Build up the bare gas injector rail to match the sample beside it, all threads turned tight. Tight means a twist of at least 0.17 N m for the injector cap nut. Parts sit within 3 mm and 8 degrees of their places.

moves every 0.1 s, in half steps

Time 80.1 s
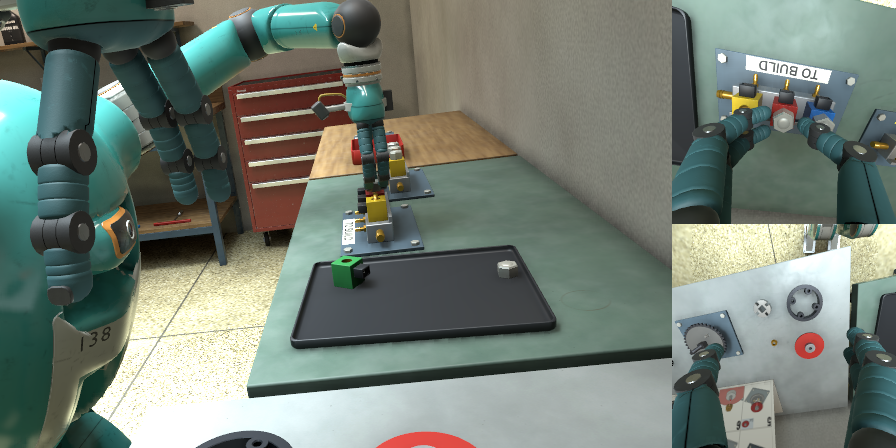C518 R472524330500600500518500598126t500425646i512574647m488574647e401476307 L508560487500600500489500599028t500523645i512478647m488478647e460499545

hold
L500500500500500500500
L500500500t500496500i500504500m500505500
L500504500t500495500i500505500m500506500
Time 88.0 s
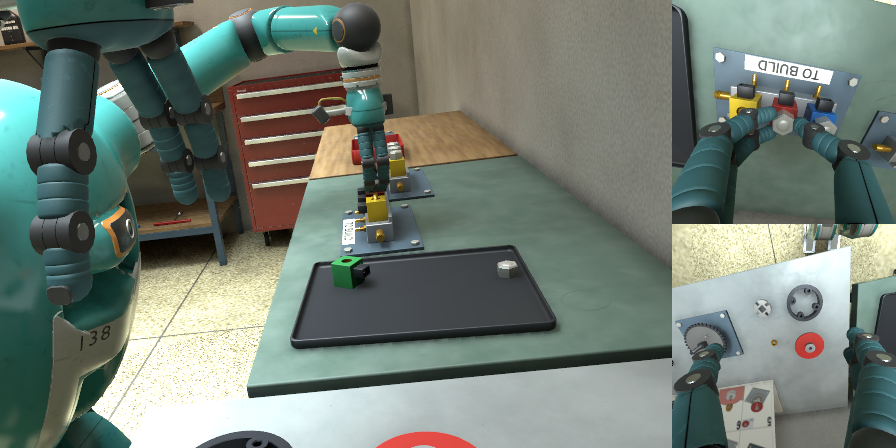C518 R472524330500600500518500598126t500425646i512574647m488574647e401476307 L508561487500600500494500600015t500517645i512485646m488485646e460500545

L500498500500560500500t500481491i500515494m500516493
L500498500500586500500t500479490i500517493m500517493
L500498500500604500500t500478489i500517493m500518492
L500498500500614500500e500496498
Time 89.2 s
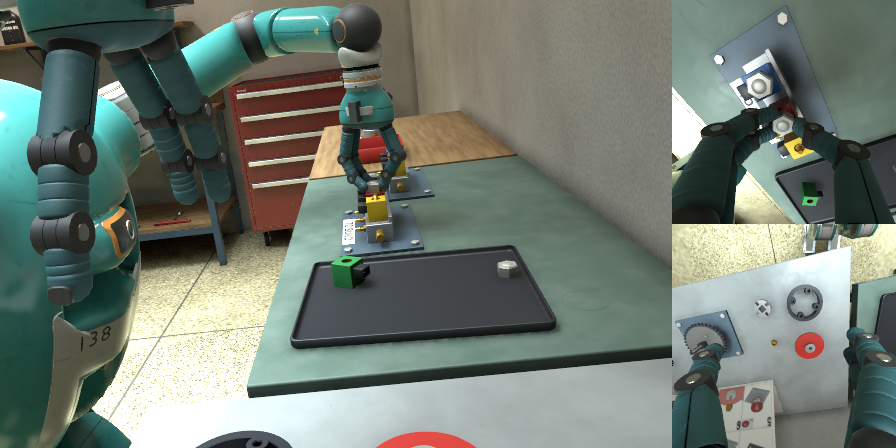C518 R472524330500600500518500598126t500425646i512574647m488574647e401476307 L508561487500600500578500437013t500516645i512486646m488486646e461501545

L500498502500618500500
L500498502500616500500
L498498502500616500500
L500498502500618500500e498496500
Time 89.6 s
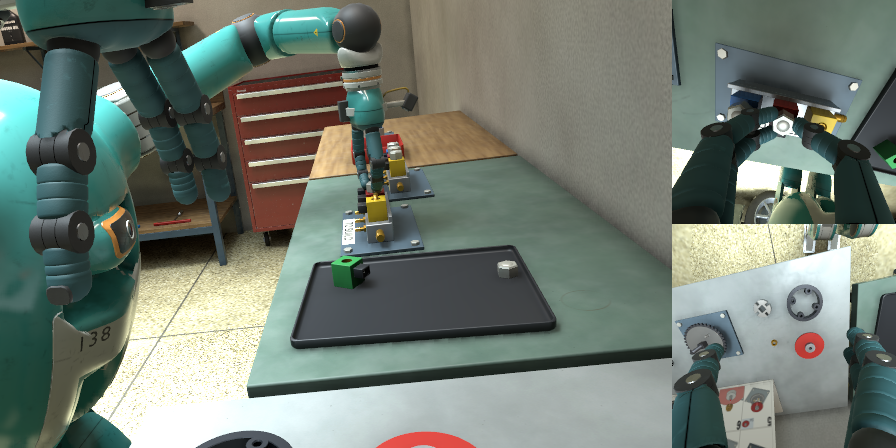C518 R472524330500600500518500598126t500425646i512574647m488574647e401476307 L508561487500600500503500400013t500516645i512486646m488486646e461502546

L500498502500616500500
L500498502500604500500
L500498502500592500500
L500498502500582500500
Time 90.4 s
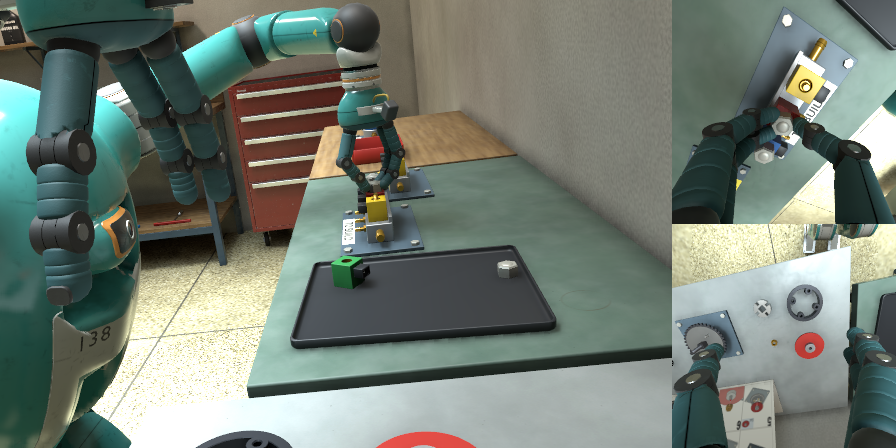C518 R472524330500600500518500598126t500425646i512574647m488574647e401476307 L508561487500600500407500462013t500517645i512488645m488485646e461503546

hold
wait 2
L500498504t500483492i500510496m500514494
L500496504t500494498i500503499m500505499
Lt500501500i500499500m500499500
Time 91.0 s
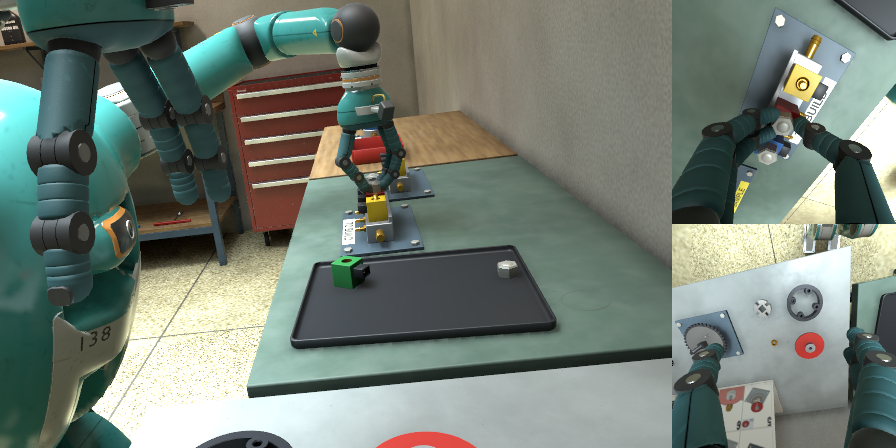C518 R472524330500600500518500598126t500425646i512574647m488574647e401476307 L508561487500600500406500467015t500518645i512487645m488485646e461503546

L500490504t500502500i500498500m500498500
L500468500500498500500t500502500i500497500m500497500e500486494
L507448487500490500500t500503500i500496500m500496500
L530452450500466500500i500494500m500494500
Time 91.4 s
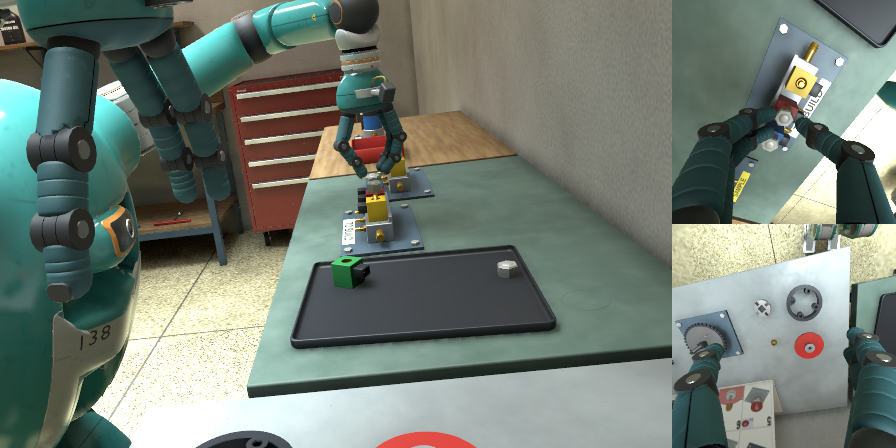C518 R472524330500600500518500598126t500425646i512574647m488574647e401476307 L509554485501600500408500461022t500522645i512483646m488481646e462501545

L551470416500440502500i500494501
L563490395500428502500t500502500i500495501
L563504391500426500500e578488404
L563516391500424498500e571490397
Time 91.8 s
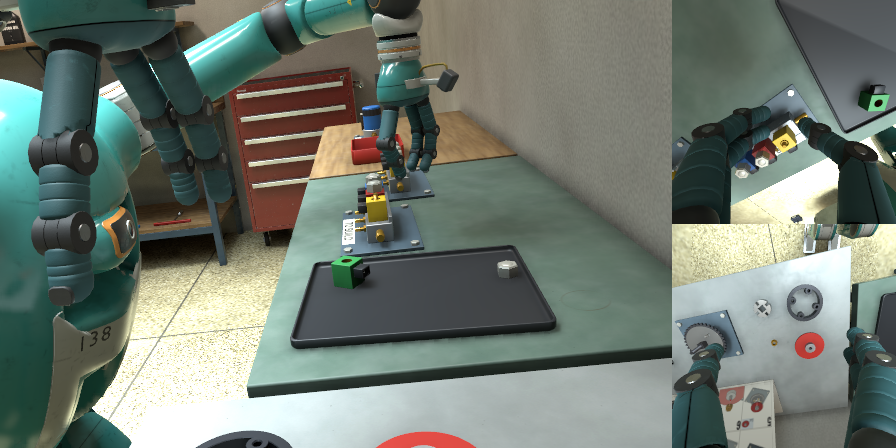C518 R472524330500600500518500598126t500425646i512574647m488574647e401476307 L522552463499600500440500420029t500524645i512478646m488478646e478498527

L563522393500424498500e563498395
L563530395500426498500e555504392
L563536395500426498500
L563534395498426498500
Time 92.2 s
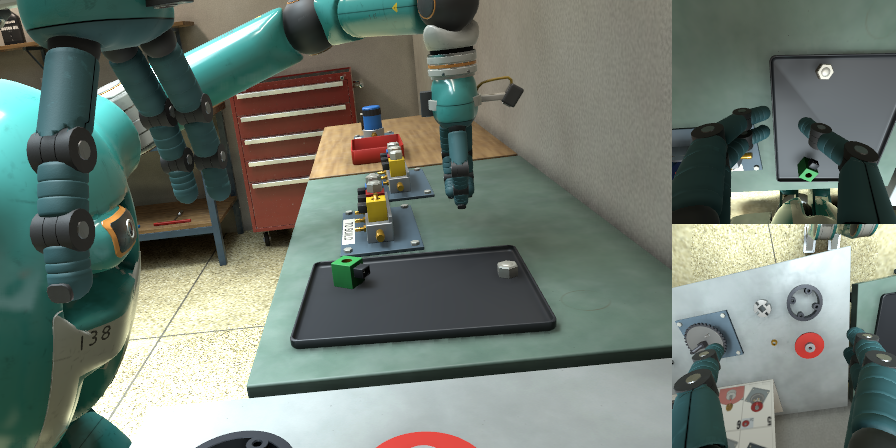C518 R472524330500600500518500598126t500425646i512574647m488574647e401476307 L535558440499600500491500400030t500524645i512478646m488477646e491499504

L558538402498430498500
L544540427500446498500
L528540454500466498500
L514526481500484498500
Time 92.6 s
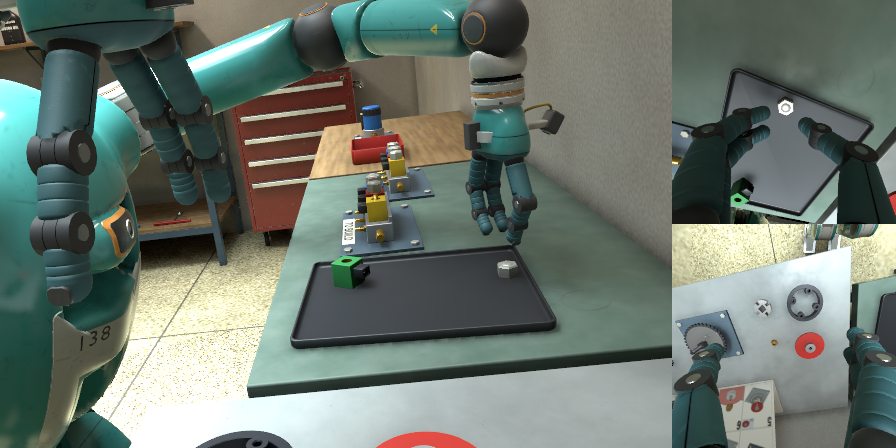C518 R472524330500600500518500598126t500425646i512574647m488574647e401476307 L543566426500600500525501403030t500524645i512478646m488477646e496505484

L504510494
hold
hold
L500514502498490500500t500502500i500497500m500497500
L500530502498480500500
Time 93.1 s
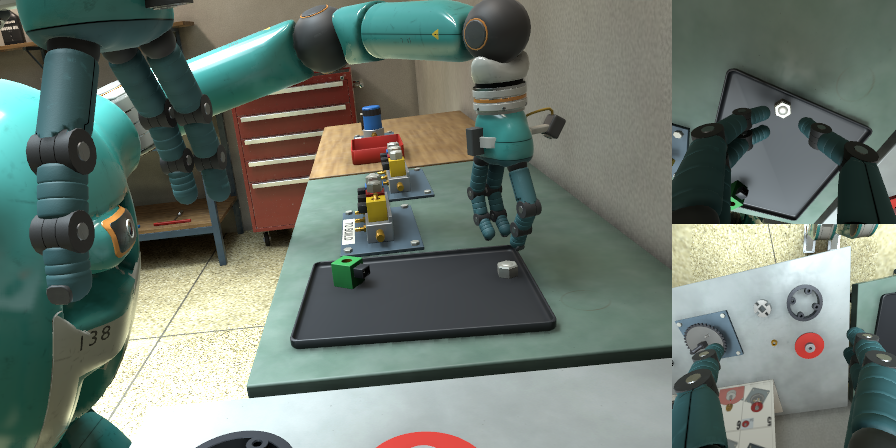C518 R472524330500600500518500598126t500425646i512574647m488574647e401476307 L544568425500600500528500404030t500524645i512477647m488477646e496506483

L500538500500480500500i500498500
L500536500500488500500
L500532500500494500500
L500526500
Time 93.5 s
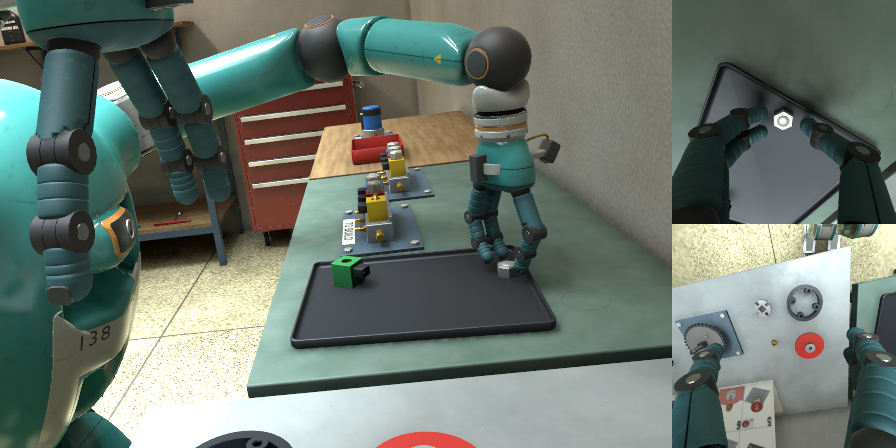C518 R472524330500600500518500598126t500425646i512574647m488574647e401476307 L544576426500600500538500408034t500526645i512475647m488475646e497509484

L500516500
L500506500
hold
hold
Lt500492500i500508500m500508500
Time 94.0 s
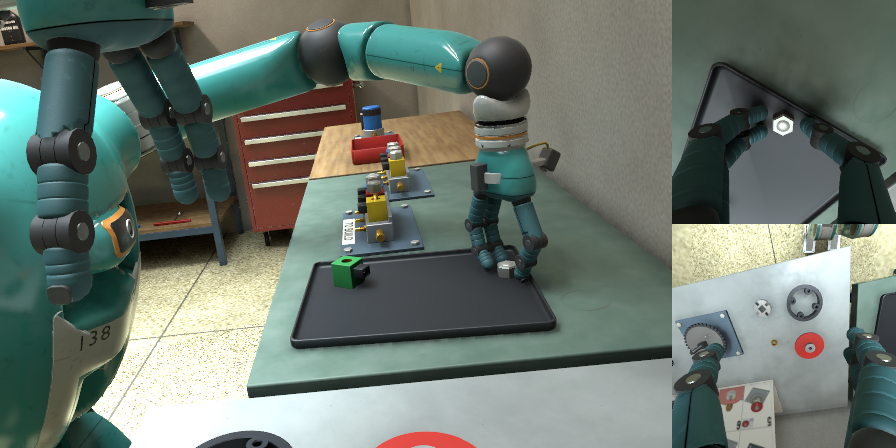C518 R472524330500600500518500598126t500425646i512574647m488574647e401476307 L544578426500600500538500408034t500526645i512475647m488475646e497510483

Lt500497500i500502500m500501500
Lt500490497i500508498m500507498
Lt500495500i500505500m500505500
Lm500504501
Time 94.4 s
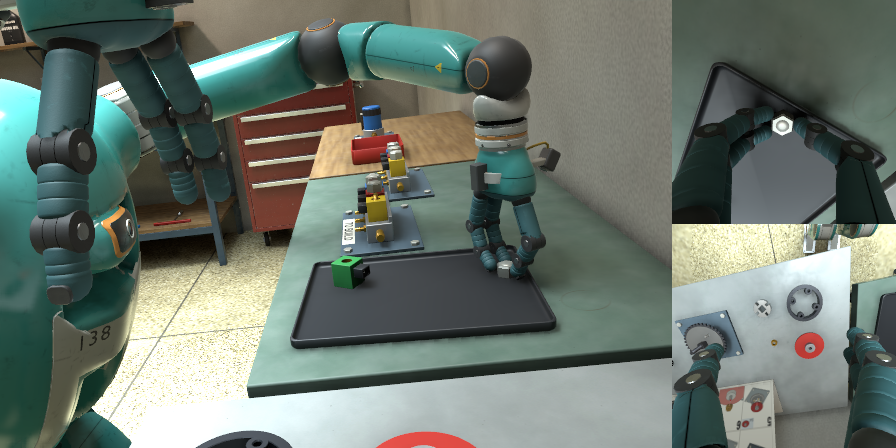C518 R472524330500600500518500598126t500425646i512574647m488574647e401476307 L544577426500600500538500408019t500518644i512482646m488481645e497510483

Lt500503501i500498501m500502501
Lt500494497i500505498m500504498
Lt500483492i500512495m500511495
Lt500482492i500514495m500512495
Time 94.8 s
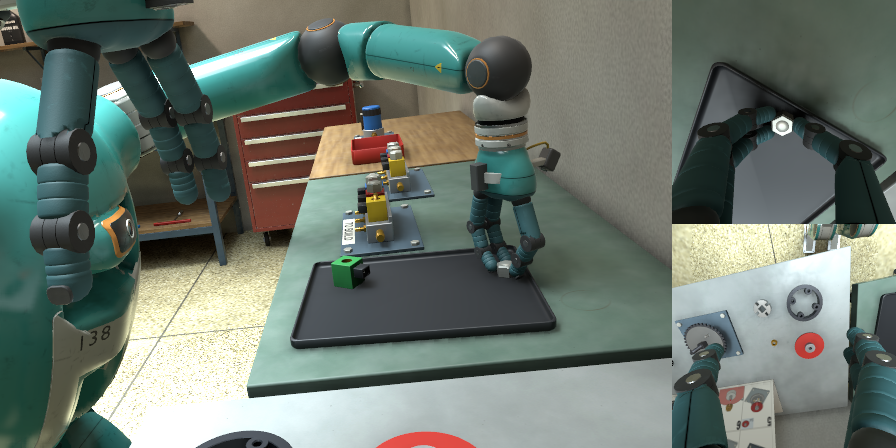C518 R472524330500600500518500598126t500425646i512574647m488574647e401476307 L544577426500600500538500408016t500516644i512484646m488483646e497510483

Lt500486494i500510496m500511496
L498482500i500511496m500513496
L498452502500498500500
L489430517500472500500
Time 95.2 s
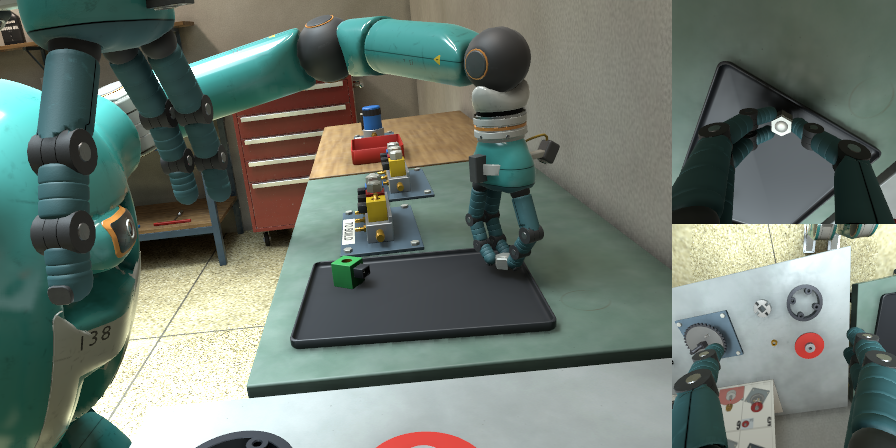C518 R472524330500600500518500598126t500425646i512574647m488574647e401476307 L544573426500600500539500408014t500515644i512485645m488483646e496508484

L470428544500430500500
L455438563500400500500e474440576
L448450570500388500500t500485494i500512496m500513495e467442580
L446458570500384502500t500483493i500514495m500515494
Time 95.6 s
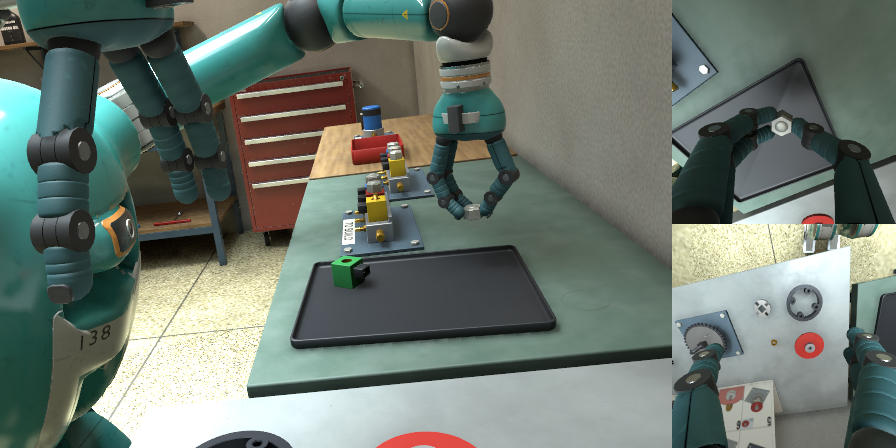C518 R472524330500600500518500598126t500425646i512574647m488574647e401476307 L535560437501600500586499449014t500515644i512485645m488483646e491496498

L448462572500380502500t500481491i500516494m500517493
L448466572500380500500t500480490i500516493m500518492
L448474572500382500500e452470574
L448482572500382502500e450474570
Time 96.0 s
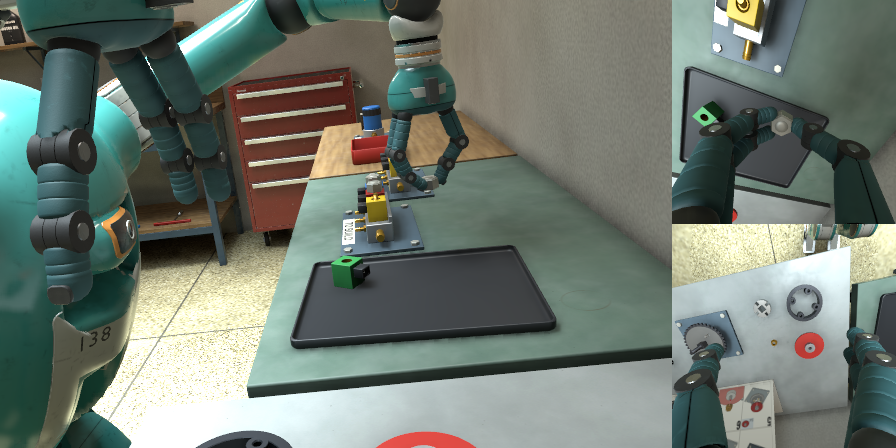C518 R472524330500600500518500598126t500425646i512574647m488574647e401476307 L524553453501600500594499533013t500515644i512485645m488484645e482489515

L448488572500380502500e448484570
L448494570500382502500e446492570
L448498572500382502500e444500568
L455498563500396500500
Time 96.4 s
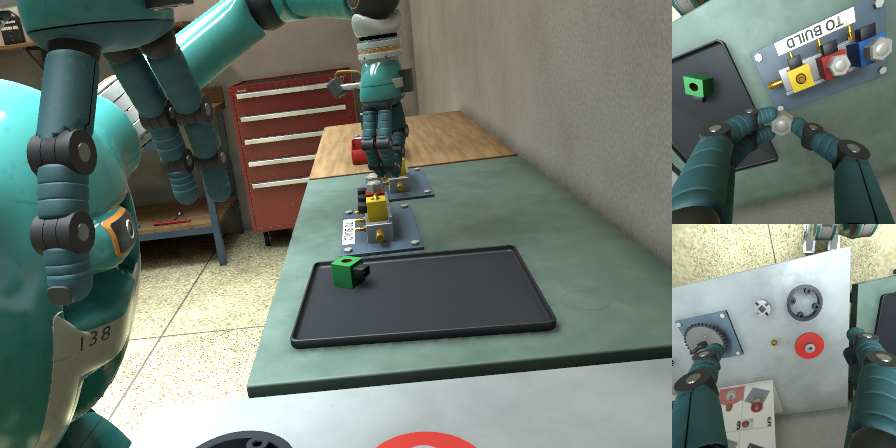C518 R472524330500600500518500598126t500425646i512574647m488574647e401476307 L513551468500600500535500594013t500515644i512485645m488484645e470487530

L466500545500424500500
L480500528500452502500
L489500515500472502500
L496500506502486500500
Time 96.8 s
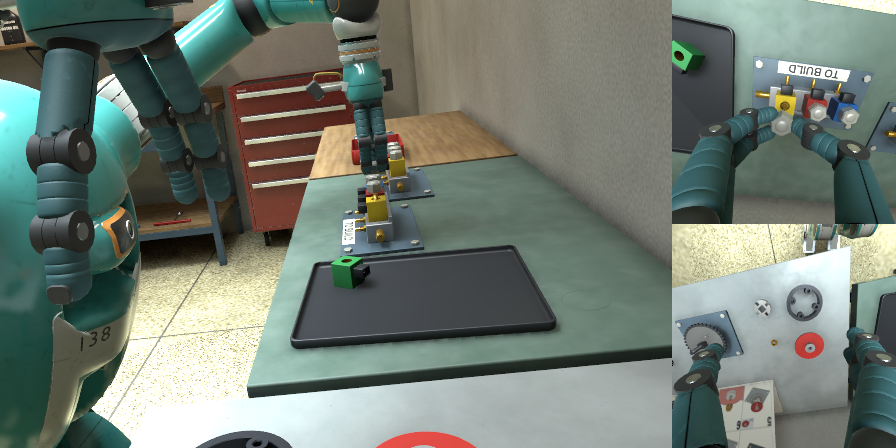C518 R472524330500600500518500598126t500425646i512574647m488574647e401476307 L508551475500600500495500600013t500515644i512485645m488484645e464489537

hold
L500500500
hold
hold
L500518502
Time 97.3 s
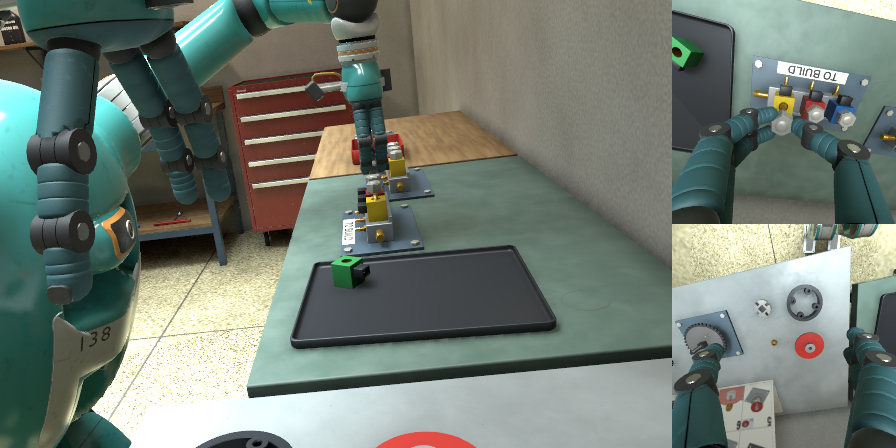C518 R472524330500600500518500598126t500425646i512574647m488574647e401476307 L507551476500600500493500600013t500515644i512485645m488484645e464489537

L498538502
L498542502
L500532502498500500500
L500522500
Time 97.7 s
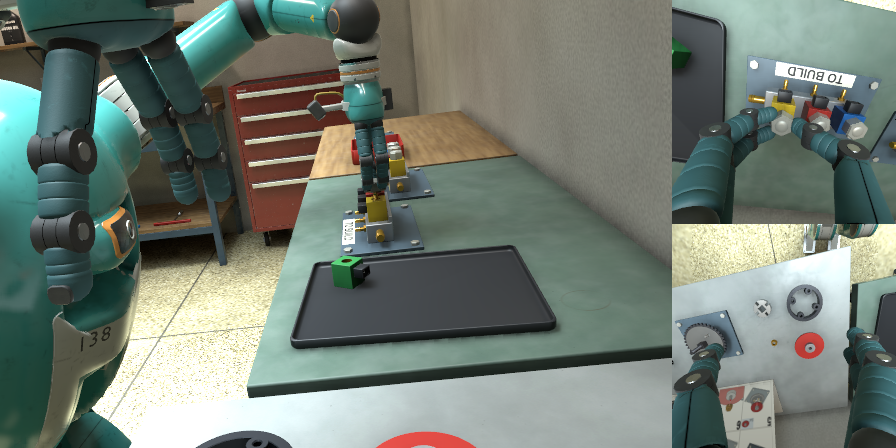C518 R472524330500600500518500598126t500425646i512574647m488574647e401476307 L507559476500600500493500600013t500515644i512485645m488484645e465491538

L500516500500504500500
L500508500500524500500
L500502500500548500500t500482492i500514495m500516494e500498498
L500500500500578500500t500480490i500515494m500517493
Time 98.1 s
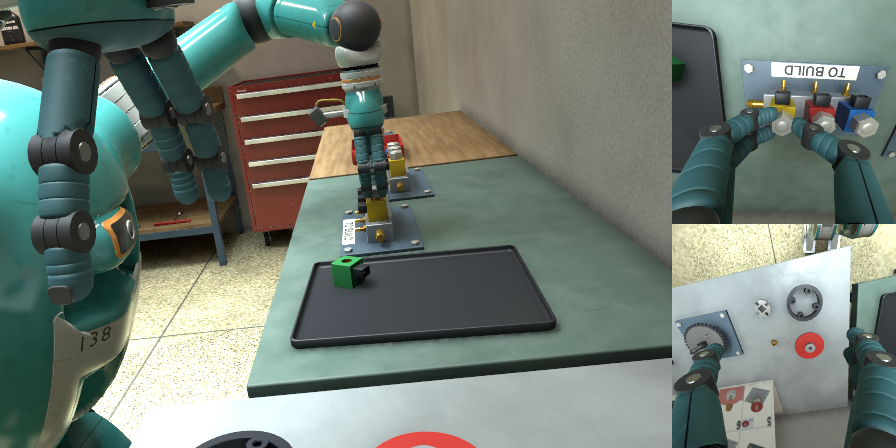C518 R472524330500600500518500598126t500425646i512574647m488574647e401476307 L507561476500600500510500599013t500515644i512486645m488484645e465492538

L500500500502602500500
L500502500502614500500t500479490
L500502498500618500500e504502498
L500500498500618500500
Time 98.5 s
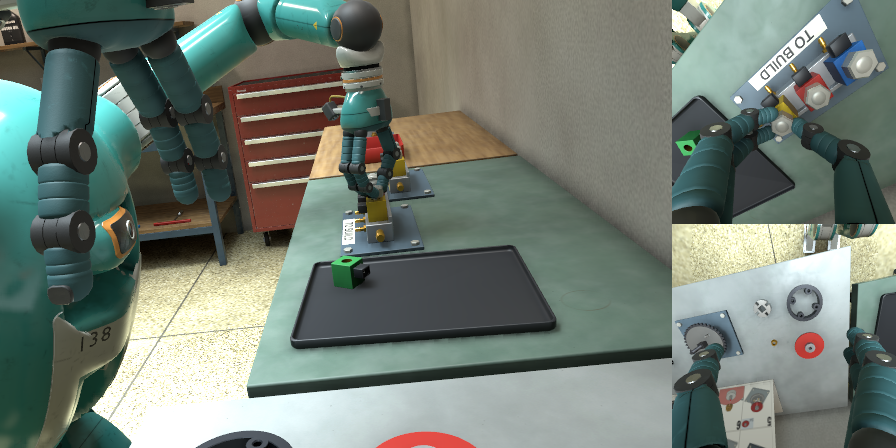C518 R472524330500600500518500598126t500425646i512574647m488574647e401476307 L508561476500600500578500562013t500515644i512486645m488484645e466493538

L500502498500616500500
L500502498502618500500
L500500498502618500500e502502498
L498502498500616500500
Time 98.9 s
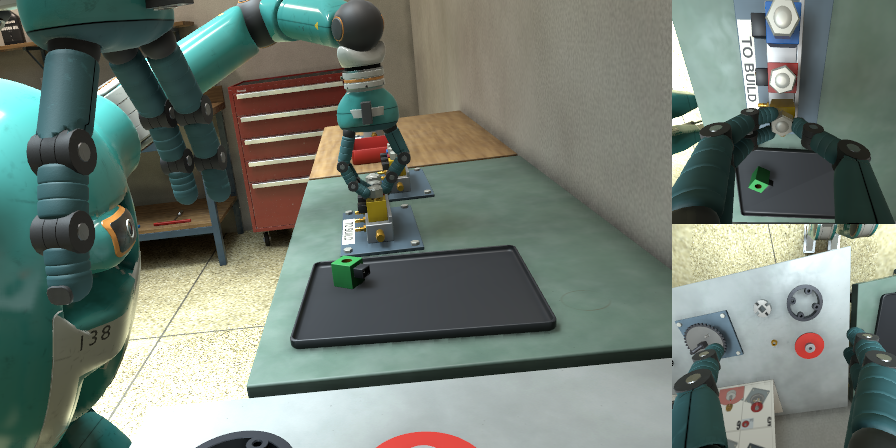C518 R472524330500600500518500598126t500425646i512574647m488574647e401476307 L508561476500600501598500481013t500515644i512486645m488484645e467494537

L498500498500616500500
L498502498500618500500e502504502
L498502498500618500500
L498500500500618500500
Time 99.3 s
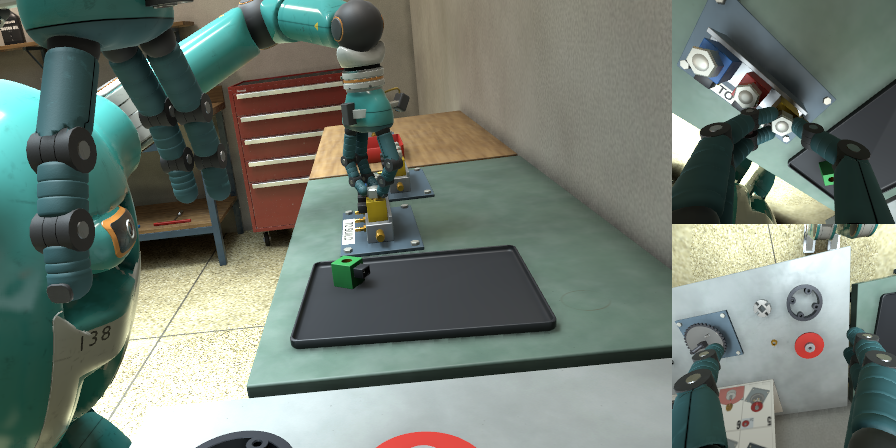C518 R472524330500600500518500598126t500425646i512574647m488574647e401476307 L508561475500600500550500414013t500515644i512486645m488484645e467495538

L498502500500616500500e500504502
L498502500500616500500
L496500500500618500500
L498500500500618500500
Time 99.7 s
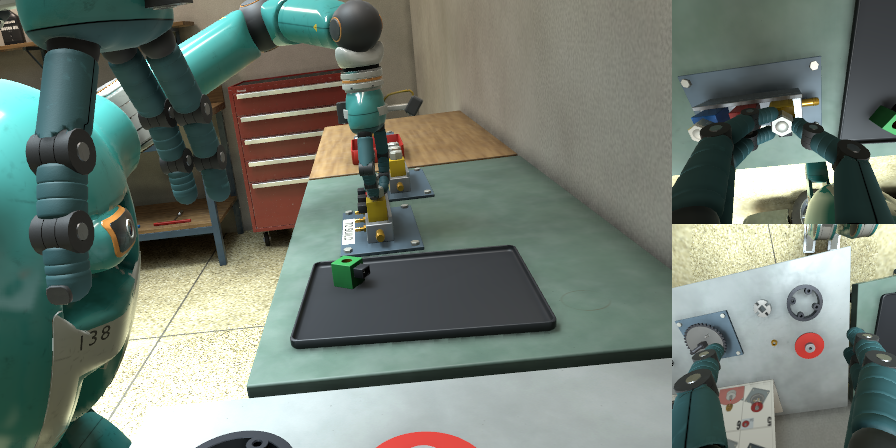C518 R472524330500600500518500598126t500425646i512574647m488574647e401476307 L507561475500600501468501405013t500515644i512486645m488484645e468496538

L498502500500618500500e498502502
L498500502500616500500
L498500502500616500500
L498502502500616500500
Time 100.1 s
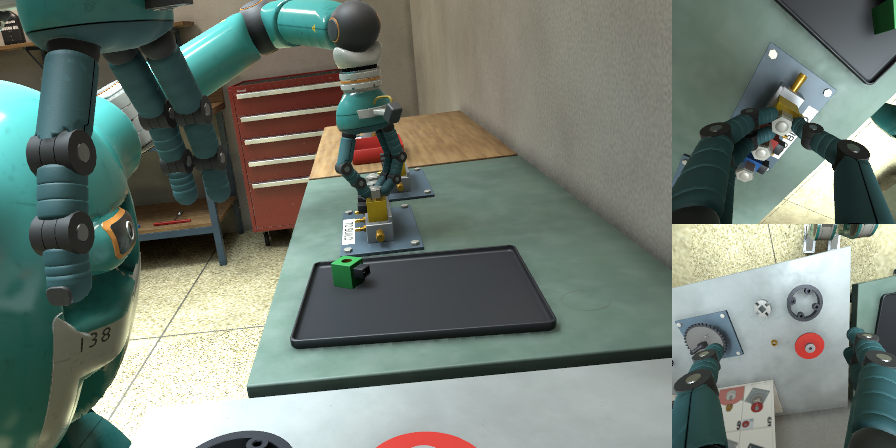C518 R472524330500600500518500598126t500425646i512574647m488574647e401476307 L507561475501600500407501463013t500515644i512486645m488484645e467497539

L498502502500616502500e500502502
L500500502500618502500
L500500502500610500500
L500500502500570500500t500481491i500512495m500515494
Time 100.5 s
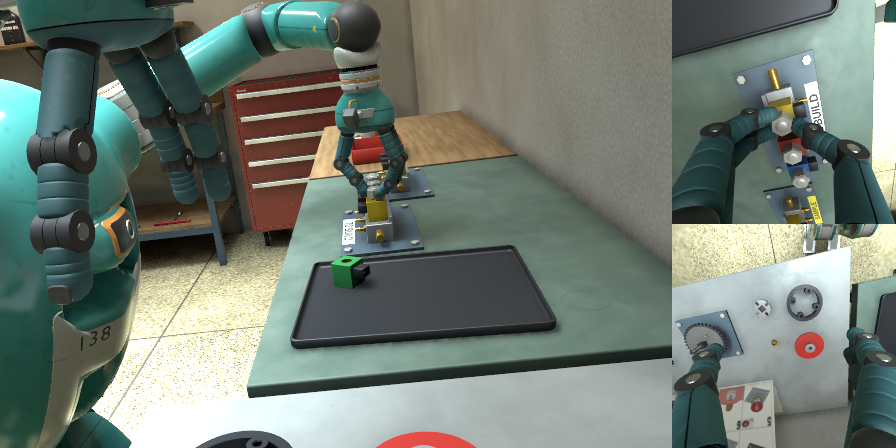C518 R472524330500600500518500598126t500425646i512574647m488574647e401476307 L507561476500600500410500544013t500515644i512486645m488484645e467499540

Lt500484493i500511496m500514495
Lt500485494i500510497m500513496
Lm500513495
Lt500488495i500508497m500510496
Lt500496498i500503499m500504499
L500498500t500501500i500499500m500499500
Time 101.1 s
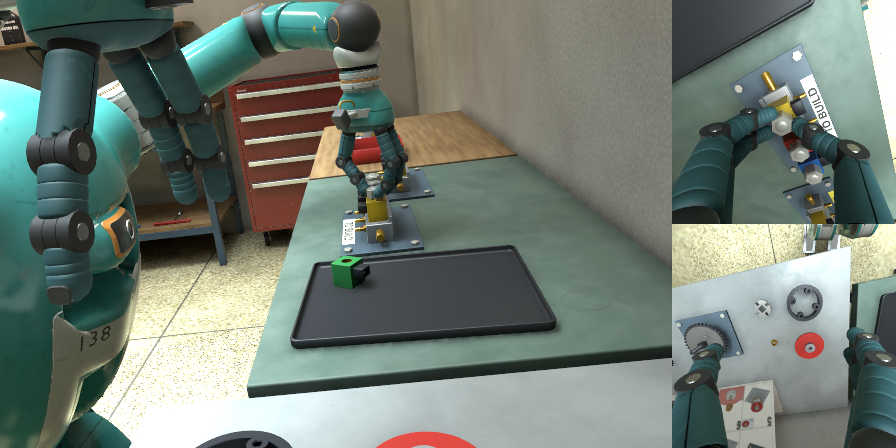C518 R472524330500600500518500598126t500425646i512574647m488574647e401476307 L507561476500600500416500554015t500516644i512485646m488482646e467499540

L500492500500494500500t500502500i500498500m500498500
L500488500500482500500t500503500i500497500m500497500
L500488500500444500500e498488496
L500492500500404500500e498488496
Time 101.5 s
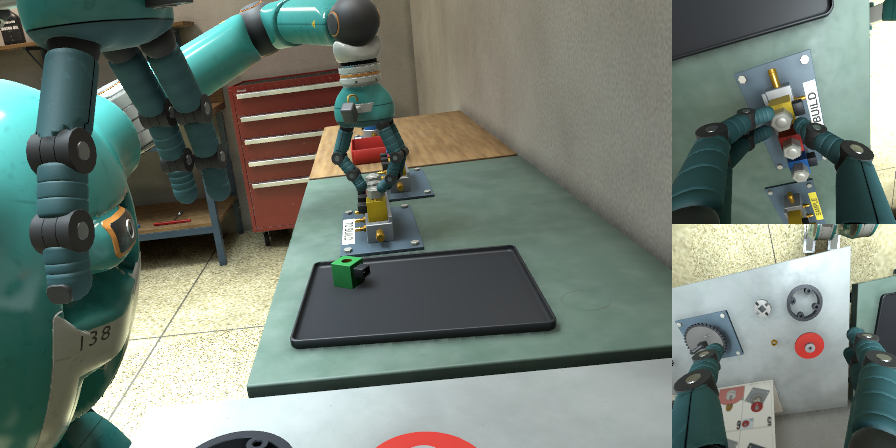C518 R472524330500600500518500598126t500425646i512574647m488574647e401476307 L507559476500600500404500528021t500519645i512482646m488479646e467498539

L500494498500384500500m500501500e498492498
L500500498500382500500t500502500i500498500m500501500
L500500498500382500500t500503500i500497500m500499500
L500500500500382500500t500503501i500497501e498492498
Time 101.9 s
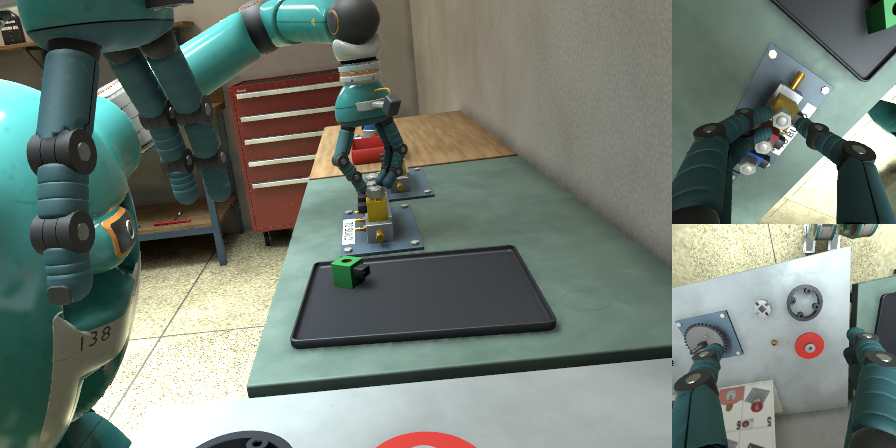C518 R472524330500600500518500598126t500425646i512574647m488574647e401476307 L507558475500600500417500445025t500521645i512480646m488479646e467497539

L500500500500380500500
L502500498500380500500
L502500500500382500500e498492498
L500500500500382500500
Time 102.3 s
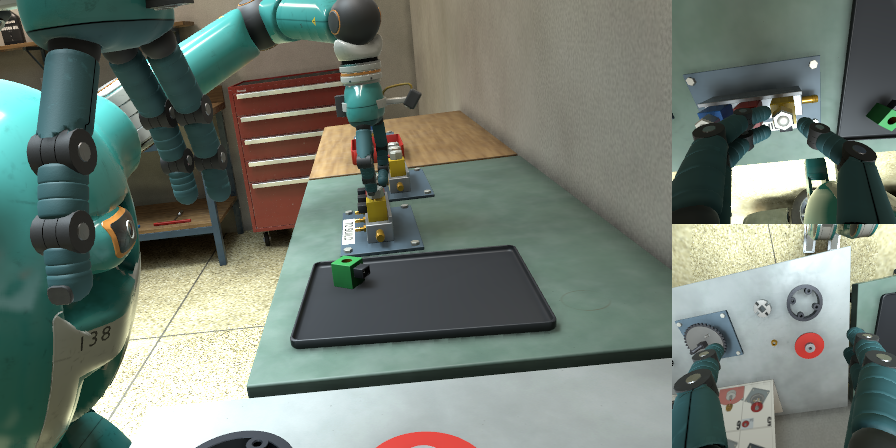C518 R472524330500600500518500598126t500425646i512574647m488574647e401476307 L507558475500600500489500401027t500523645i512478647m488478646e467495538

L500500500500382500500
L500500500500380500500
L502500500500380500500e498492498
L502500500500382500500
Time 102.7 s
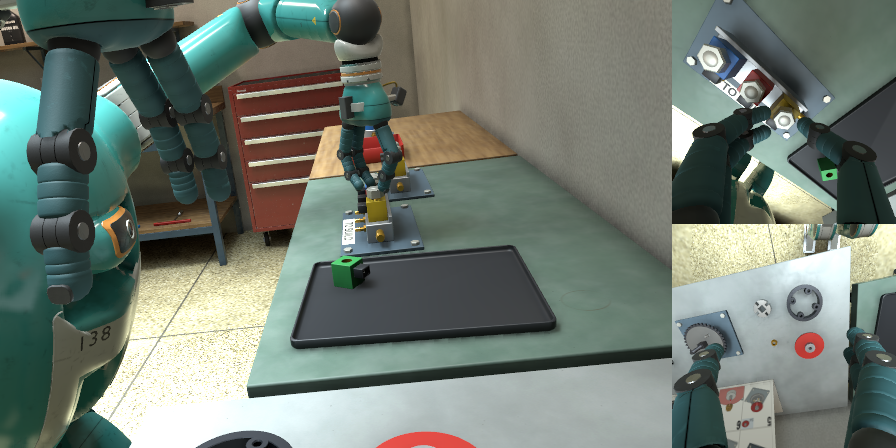C518 R472524330500600500518500598126t500425646i512574647m488574647e401476307 L507558475500600500569500428027t500523645i512478647m488478646e467494538

L502500500500382500500
L500500502500380500500e496492500
L500500502500380498500
L500500500500382498500
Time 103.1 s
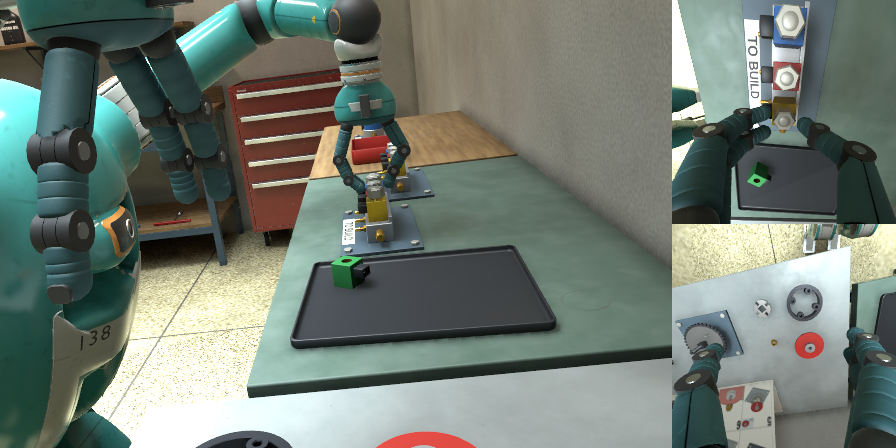C518 R472524330500600500518500598126t500425646i512574647m488574647e401476307 L507558476500600500600500507027t500523645i512478647m488478646e466493538

L500500500500382500500
L500500500500380500500e496490498
L500500502500380500500
L500500500498382500500
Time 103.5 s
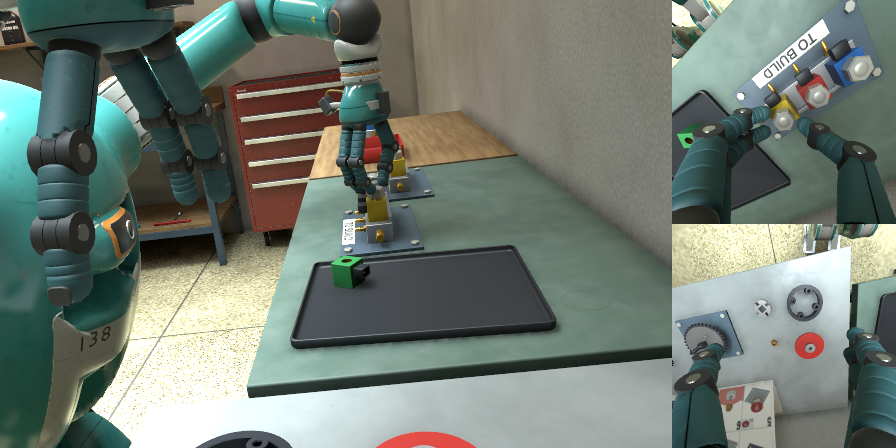C518 R472524330500600500518500598126t500425646i512574647m488574647e401476307 L507558476500600500559500581027t500523645i512478647m488478646e466491537

L500504500498382500500e498494498
L500508500500390500500
L500506500500430500500
L500502500500472500500
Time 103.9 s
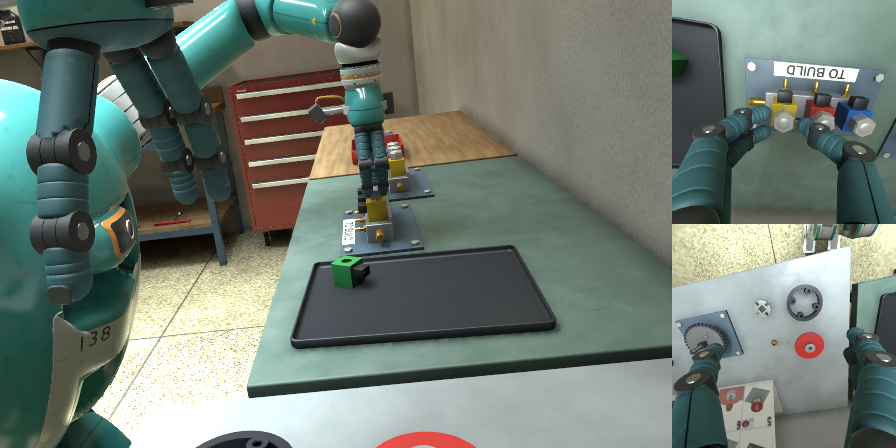C518 R472524330500600500518500598126t500425646i512574647m488574647e401476307 L508559476500600500499500600027t500523645i512478647m488478646e465491537

hold
hold
L500504500500502500500t500496500i500504500m500503501
L500508500t500495500i500505500m500504501
